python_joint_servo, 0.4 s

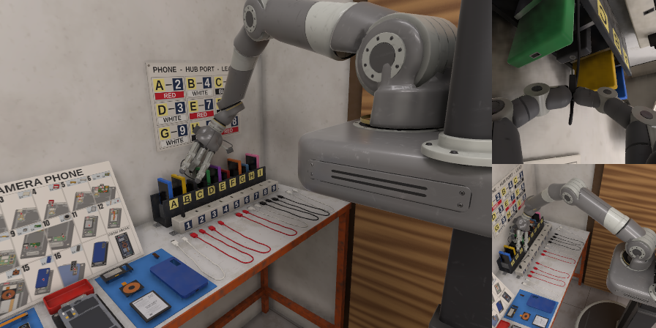R joints 13 66 -10 67 -103 -60 -5, 809 -88 955, 37 48 -80, -79 61 0, 1, tips 0 -15 157, 30 124 157, 0 9 160, -30 126 155. Torso joints 901. Base. Camera -108 535 1267, 68 -68 -27, -72 -70 -4
arm.servo_j([0.232, 1.147, -0.170, 1.176, -1.792, -1.044, -0.087])
arm.gripper.move(0.001)
arm.move_thumb(0.000, -0.015, 0.157)
arm.move_index(0.030, 0.124, 0.157)
arm.move_middle(0.000, 0.009, 0.160)
arm.move_ring(-0.030, 0.126, 0.155)
torso.move(0.901)
base.move(0.000, 0.000, 0.000)

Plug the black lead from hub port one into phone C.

arm.servo_j([0.226, 1.167, -0.168, 1.163, -1.786, -1.027, -0.096])
arm.gripper.move(0.000)
arm.move_thumb(0.000, -0.002, 0.150)
arm.move_index(0.030, 0.125, 0.158)
arm.move_middle(0.000, -0.012, 0.145)
